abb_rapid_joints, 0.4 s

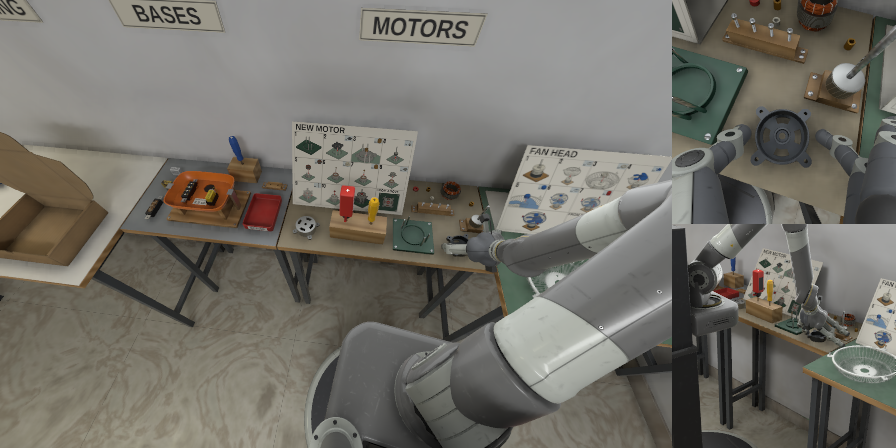R joints 44 37 15 131 105 23 -80, 541 -132 27, 52 21 -83, 38 -93 0, 88, tips 0 -57 176, 30 123 159, 0 54 178, -30 123 159. Torso joints 752. Base. Camera 9 175 809, 54 14 -83, 26 -97 0
MoveAbsJ [43.6,36.8,15.0,131.0,105.1,23.3,-79.8], vmax, fine, tool0;
g_MoveTo 87.7;
Set_thumb [0.0,-56.9,176.1];
Set_index [30.3,123.0,158.6];
Set_middle [0.0,54.1,178.0];
Set_ring [-30.3,122.9,158.7];
Set_torso [752.0];
Set_base [0.0,0.0,0.0];

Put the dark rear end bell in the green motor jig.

g_MoveTo 75.7;
Set_thumb [0.0,-50.5,176.1];
Set_index [30.3,125.6,156.8];
Set_middle [0.0,47.1,178.0];
Set_ring [-30.3,125.6,156.8];
